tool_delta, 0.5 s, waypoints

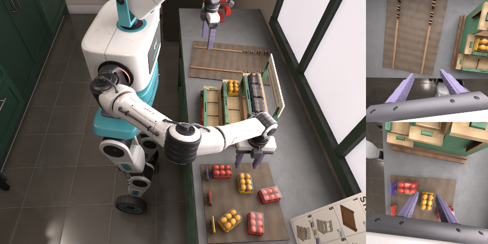R 277 900 495, 0 100 0, 100 0 -2, 57. L 150 787 1122, 0 100 0, 21 0 -98, 86. Base. Camera 1816, 3 79 61, 100 -4 0

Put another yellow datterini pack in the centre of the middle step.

R456507500500500500507 L500500500 B500500500
